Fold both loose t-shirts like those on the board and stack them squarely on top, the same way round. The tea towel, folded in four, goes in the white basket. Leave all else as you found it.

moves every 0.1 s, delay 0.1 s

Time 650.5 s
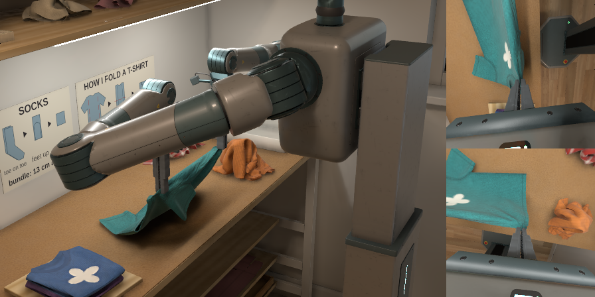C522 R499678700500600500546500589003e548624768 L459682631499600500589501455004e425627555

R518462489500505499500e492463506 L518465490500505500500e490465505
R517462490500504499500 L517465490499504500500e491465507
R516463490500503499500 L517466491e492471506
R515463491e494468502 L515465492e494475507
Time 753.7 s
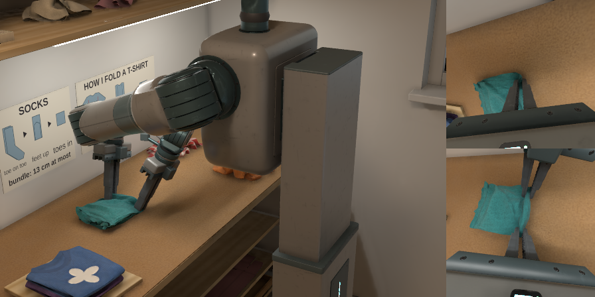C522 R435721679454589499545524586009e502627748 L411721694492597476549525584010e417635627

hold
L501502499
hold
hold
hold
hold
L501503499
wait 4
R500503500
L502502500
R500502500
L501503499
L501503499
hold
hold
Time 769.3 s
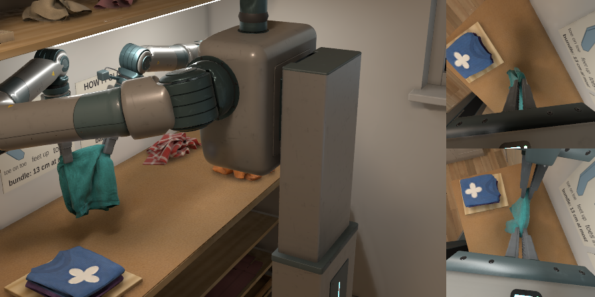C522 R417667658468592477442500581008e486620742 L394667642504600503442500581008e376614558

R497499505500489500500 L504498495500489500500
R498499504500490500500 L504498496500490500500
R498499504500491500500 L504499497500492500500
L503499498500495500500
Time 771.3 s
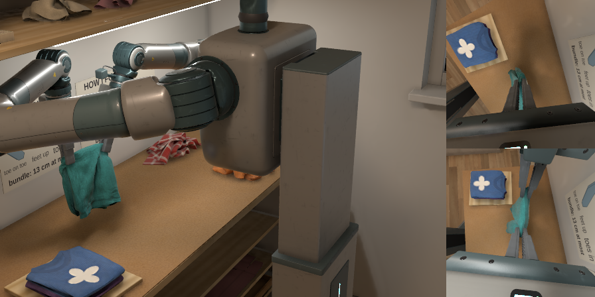C522 R416667658472592472430500571008e487620741 L396667639504600503429500571008e376614555

B475547501
B472555501
B470558500
R501500501 B470557500
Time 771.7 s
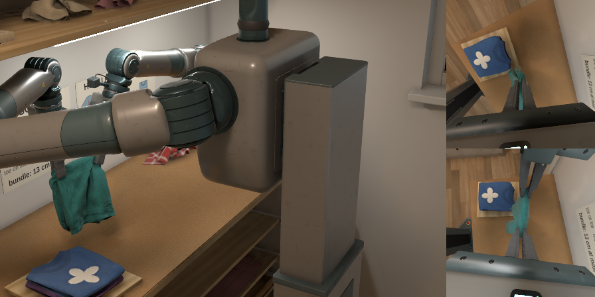C522 R414666631472592473430500571008e485620714 L394666611504600504429500570008e375614527

B472552500
B476545501
B482536501
B488524501
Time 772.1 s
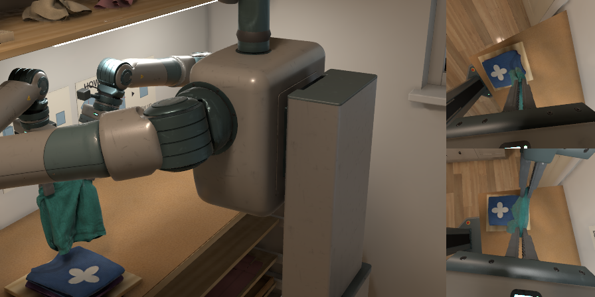C522 R414666611472592473430500571008e485620697 L394666591504600504429500570008e374614510

B494511500
hold
hold
hold
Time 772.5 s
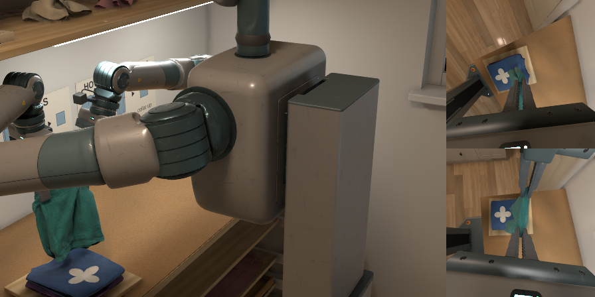C522 R413667607472592472430500571008e485620690 L393667587504600504429500570008e374614503

hold
hold
hold
hold
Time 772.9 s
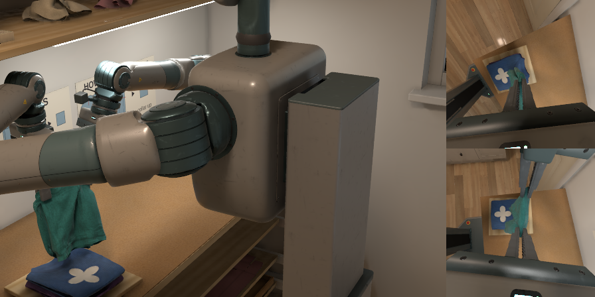C522 R413666606472592473430500571008e484620690 L393667586504600504429500570008e374614502

hold
hold
hold
hold
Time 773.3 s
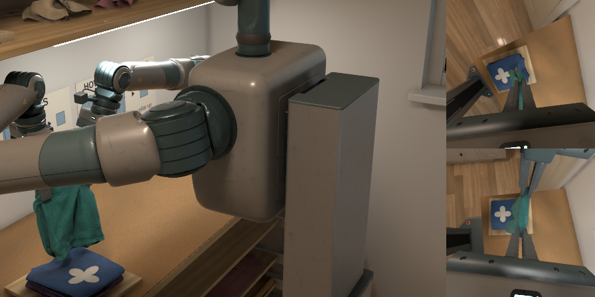C522 R413667606472592472430500571008e485620689 L393667587504600504429500570008e374614503

hold
hold
hold
hold
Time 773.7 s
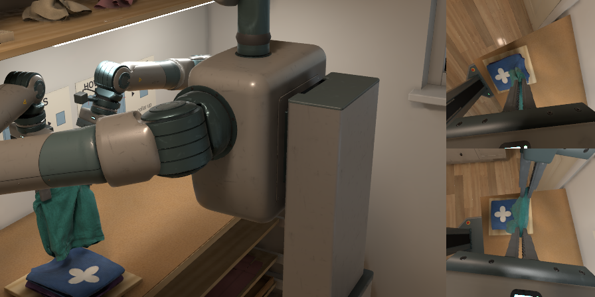C522 R413667606472592472430500571008e485620689 L393667587504600504429500570008e374614503

hold
hold
hold
hold
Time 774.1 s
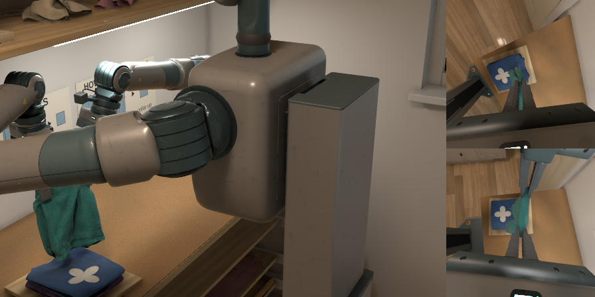C522 R413667606472592472430500571008e485620690 L393667587504600504429500570008e374614503

hold
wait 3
R500499500 L500499500 B499500500
R499499501 L499499501 B497500500
R497499502 L497499502 B495500500
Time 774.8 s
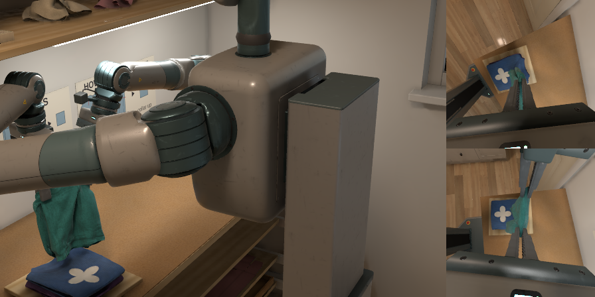C522 R413667606472592472430500571008e485620689 L393667587504600504429500570008e374614502

R496498502 L496498503 B494500500
R494498503 L494498503 B492500500
R491499505 L491499505 B490500500
R489499506 L489499506 B489500500
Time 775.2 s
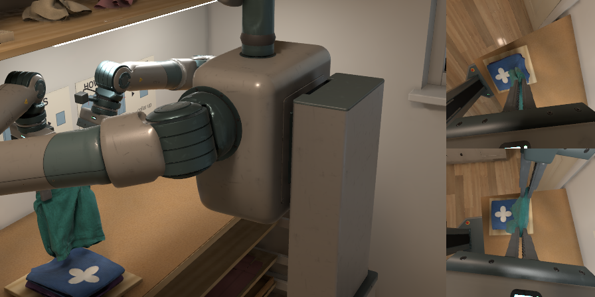C522 R414667606473592472430500571008e487619687 L394667587504600504429500570008e377614502

R488499507 L488499507 B488500500
R487499508 L487499508 B486500500
R486499509 L486499508 B485500500
R486498508 L485499508 B484500500
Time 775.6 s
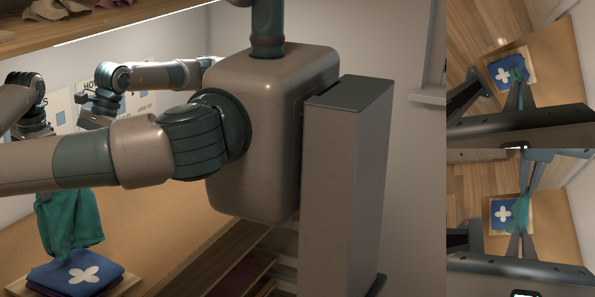C522 R414667606473592472430500571008e491619684 L394667587504600503429500570008e382614501

R485498509 L485499509 B484500500
R483499510 L483499510 B483500500
R483499510 L483499510 B483500500
R483499510 L483499510 B482500500
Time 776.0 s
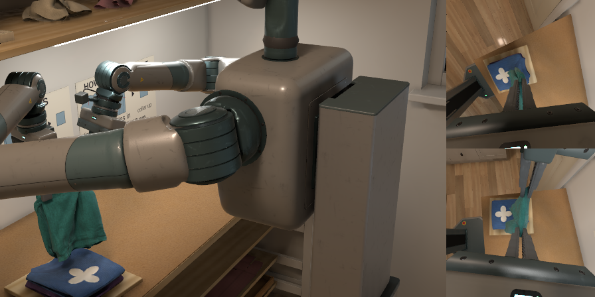C522 R414667606473592472429500571008e495619680 L394667586504600503429500570008e388613500

R483499510 L484499510 B483500500
R483499510 L484498510 B483500500
R484499509 L484498510 B484500500
R485499509 L484499509 B484500500
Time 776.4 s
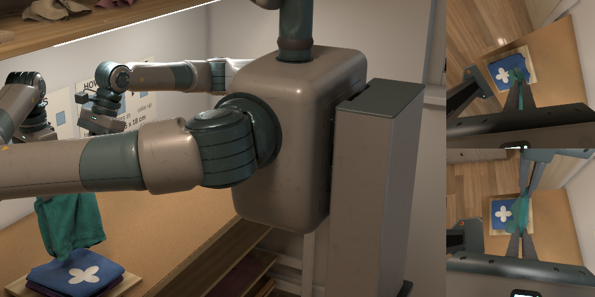C522 R414667606473592472430500571008e499618675 L394666587504600503429500570008e394612500

R486499508 L485499508 B485500500
R487499508 L487499507 B486500500
R488499507 L488499507 B488500500
R489499507 L489499506 B489500500
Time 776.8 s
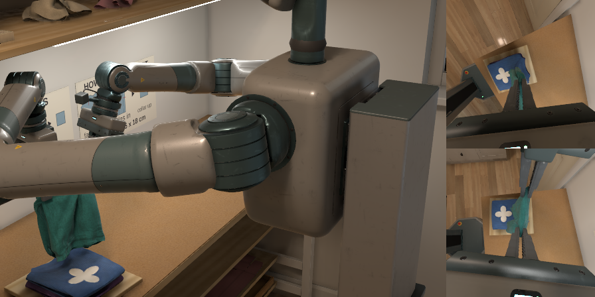C522 R414667606472592472429500571008e503618671 L394666586504600504429500570008e400611500

R490499506 L490500506 B491500500
R493499504 L492499504 B492500500
R495499503 L495499503 B494500500
R497499502 L497499502 B496500500
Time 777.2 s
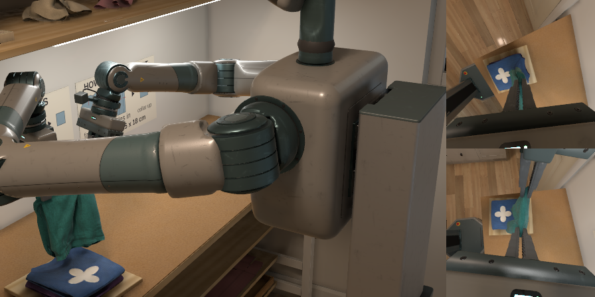C522 R414667606473592472430500571008e504617668 L394667587504600504429500570008e403611500

L499499501
hold
R500500500
hold
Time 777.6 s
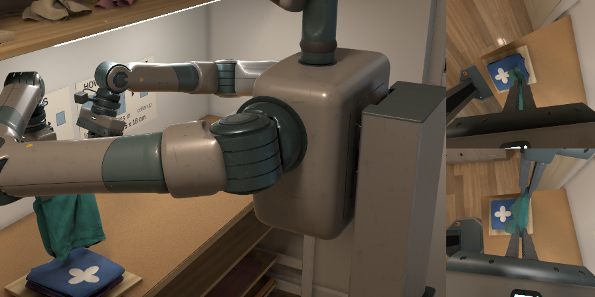C522 R413667606472592472430500571008e504617668 L393667587504600504429500570008e403611501

hold
hold
hold
hold
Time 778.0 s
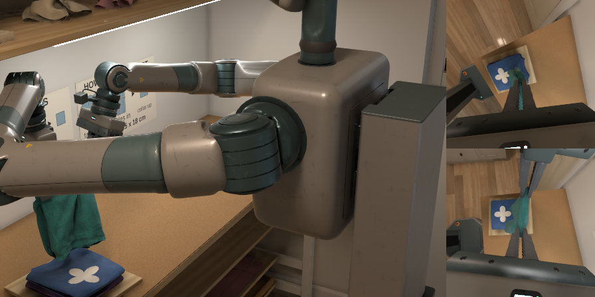C522 R413667606472592472430500571008e504617668 L393667587504600504429500570008e403611501

hold
hold
R492499501501499501500 L494499500501499501500
R483499503502498502500 L486499500502497502500
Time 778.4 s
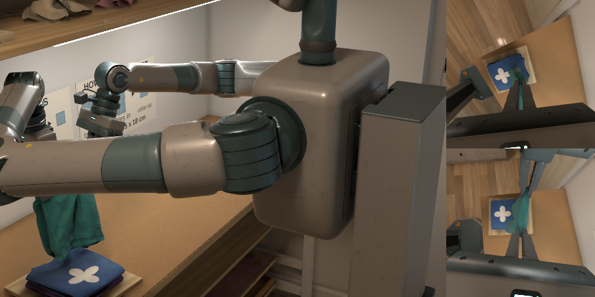C522 R413667606472592473429500571008e504617668 L393667587503600504429500570008e403611501

R474499504503497504500 L477499500503496504500
R470500505504496505500 L473500500504495505500
R468500505505496505500 L472501501505495506500
R469501505505496506500 L473501501505494506500
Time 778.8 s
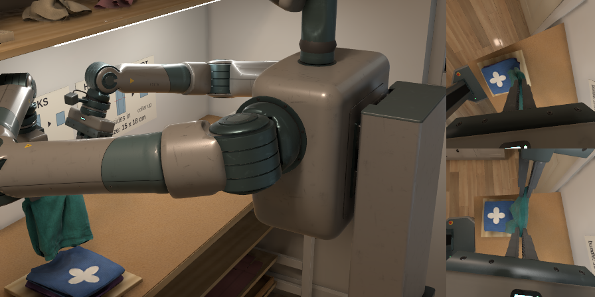C522 R403667608469592475427494568008e499617664 L384667587498600508426494567008e403610499

R472501504505495506500 L476502500506494506500
R476503504506495507500 L480503500506493507500
R481506503507496508500 L485507500507494508500
R486511502507498510500 L490511500507495509500
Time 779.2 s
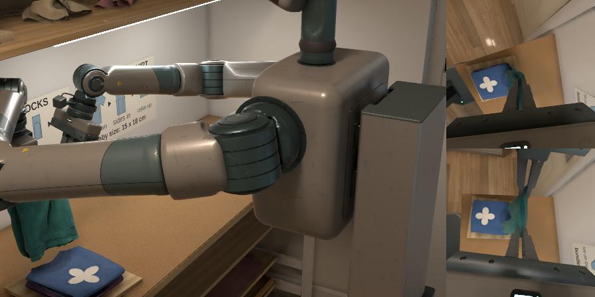C522 R394668610465591478424486563008e495616661 L377668588491599513422485561008e402611496

R490519502507499511500 L493518499508496510500
R493523502507500511500 L495522500508496511500
R496521501507500510500 L498522499507497510500
R501517498506500508500 L501517497506498508500
